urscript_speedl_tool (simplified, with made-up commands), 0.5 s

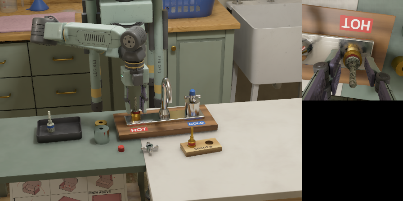R -65 754 1508, 0 100 0, -95 0 -30, 39. Camera 838, -1 44 90, 100 2 0

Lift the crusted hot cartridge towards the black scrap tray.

speedl(in_tool([0.000, 0.000, 0.000, 0.00, 0.00, 0.00]), a=5)
rq_move(229)
